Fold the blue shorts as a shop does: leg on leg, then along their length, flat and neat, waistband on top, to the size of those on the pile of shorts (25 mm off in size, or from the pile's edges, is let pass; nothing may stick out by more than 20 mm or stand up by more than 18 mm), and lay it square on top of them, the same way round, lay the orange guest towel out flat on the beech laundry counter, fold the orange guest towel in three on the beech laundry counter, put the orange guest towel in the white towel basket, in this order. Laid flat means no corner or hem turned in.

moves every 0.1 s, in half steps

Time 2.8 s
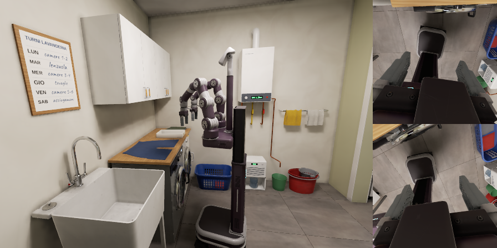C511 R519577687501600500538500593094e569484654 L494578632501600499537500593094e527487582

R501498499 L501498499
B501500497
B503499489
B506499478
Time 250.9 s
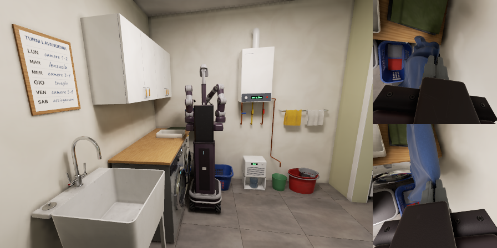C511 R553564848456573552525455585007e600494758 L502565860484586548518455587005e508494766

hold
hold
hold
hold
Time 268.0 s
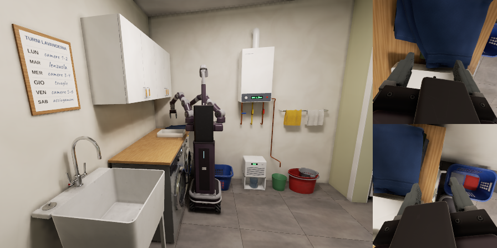C511 R509601868492591541598500519060e558520799 L450602876503599513598499480066e481513816

L501504463493502502500
L500504457493502502491
L502506453493502502500
L501506450493502502492
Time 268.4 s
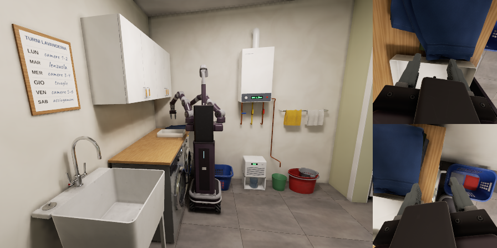C511 R509601868492591541598500519060e558520799 L450603868502600508598500478046e481511813

L501506450493500502500
L501506450495500503492
L502506453495502503500
L500506457493502502491
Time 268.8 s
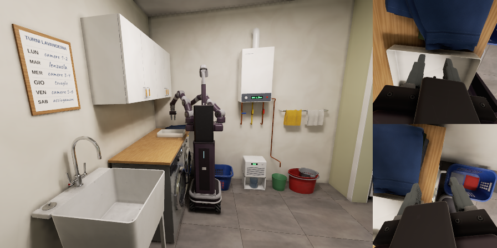C511 R509601868492591541598500519060e558520799 L450605858500600504597501477029e482508809

L501504463493502502500
L501504472493502502500
L502500483
hold
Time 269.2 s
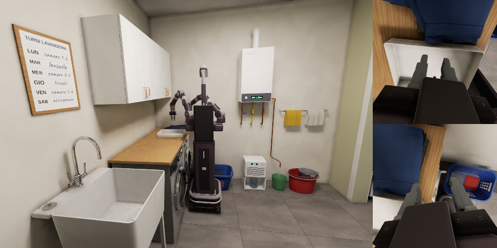C511 R509601868492591541598500519060e558520799 L450606854500600501597500477029e483508807

hold
hold
L506510511500498500507
L513522525501496499514
L518532537
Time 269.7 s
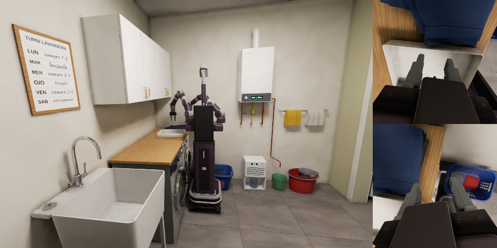C511 R509601868492591541598500519060e558520799 L451608856500600500598500478043e482509810

L520538544503498500507
L521542548506498500500
L523544550506496500507
L521544548504496498500
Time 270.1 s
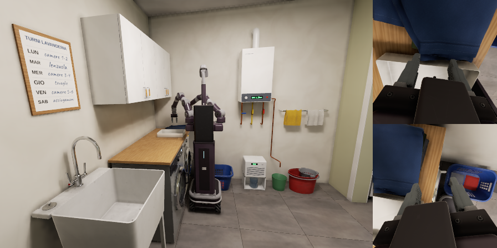C511 R509601868492591541598500519060e558520799 L455617866501600502598500480057e481516818

L520544544504498498507
L516542536504498498500
L514538526504496501500
L511534518
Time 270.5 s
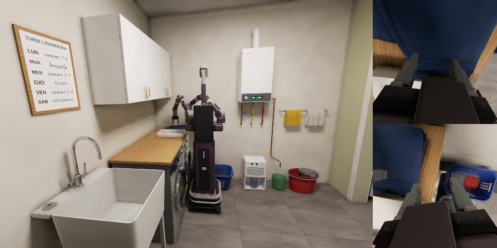C511 R509601868492591541598500519060e558520799 L458626875501600504598500482064e481523825

L509532511500500500500
L506530508499500499500
L505530507497498500503
L505528507
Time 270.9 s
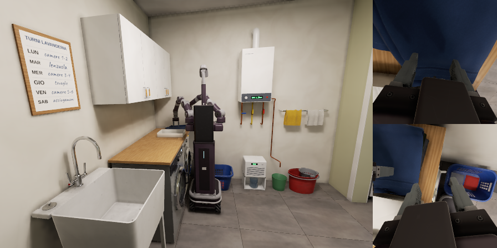C511 R509601868492591541598500519060e558520799 L459632877501600503598499483066e480528829

L504528504499500501500
L506524503499500501500
L504522501499498501500
L504518501499498501500
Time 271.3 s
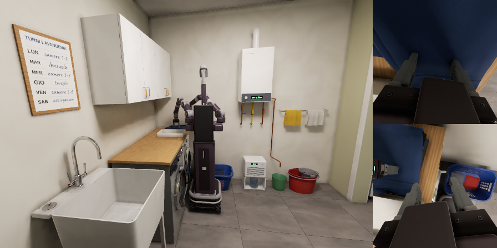C511 R509601868492591541598500519060e558520799 L460639878500600501599500484067e480533832

L503514503499500501503
hold
L501500499500500500500
hold
